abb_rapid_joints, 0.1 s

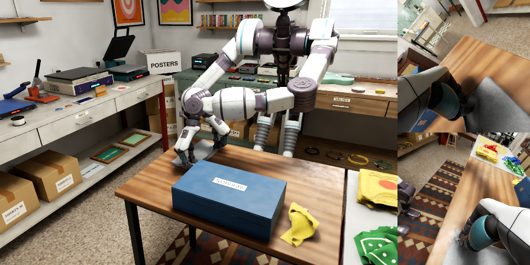R joints 45 41 -29 116 68 -95 -32, 526 -186 828, -18 -21 -96, 17 96 -24, 0, tips 19 50 154, 26 63 155, 6 62 154. L joints 95 0 -91 72 44 -80 63, 751 -225 827, -14 21 -97, -97 16 18, 0, tips 21 -48 154, 30 -63 155, 6 -62 155. Torso joints 475. Base. Camera 1655 294 1456, -80 -42 -42, -45 89 -2
T_ROB_R: MoveAbsJ [45.0,40.6,-29.0,115.8,68.2,-94.9,-31.7], vmax, fine, tool0;
T_ROB_R: g_MoveTo 0.0;
T_ROB_R: Set_thumb [18.6,49.5,153.9];
T_ROB_R: Set_index [25.5,63.1,154.7];
T_ROB_R: Set_middle [5.9,62.3,153.7];
T_ROB_L: MoveAbsJ [94.8,0.3,-90.7,72.2,44.0,-80.2,63.2], vmax, fine, tool0;
T_ROB_L: g_MoveTo 0.0;
T_ROB_L: Set_thumb [21.0,-47.6,154.0];
T_ROB_L: Set_index [29.6,-62.9,155.0];
T_ROB_L: Set_middle [6.0,-61.5,154.6];
Set_torso [475.2];
Set_base [0.0,0.0,0.0];

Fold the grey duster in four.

T_ROB_R: MoveAbsJ [45.0,40.5,-29.0,115.8,68.2,-94.9,-31.7], vmax, fine, tool0;
T_ROB_R: g_MoveTo 0.1;
T_ROB_R: Set_thumb [23.9,75.2,144.1];
T_ROB_R: Set_index [28.5,46.1,148.2];
T_ROB_R: Set_middle [6.8,57.0,150.8];
T_ROB_L: MoveAbsJ [94.8,0.3,-90.7,72.2,44.0,-80.1,63.2], vmax, fine, tool0;
T_ROB_L: Set_thumb [23.9,-72.6,144.3];
T_ROB_L: Set_index [28.5,-46.1,148.1];
T_ROB_L: Set_middle [6.8,-54.1,150.7];
Set_base [0.0,0.2,0.0];
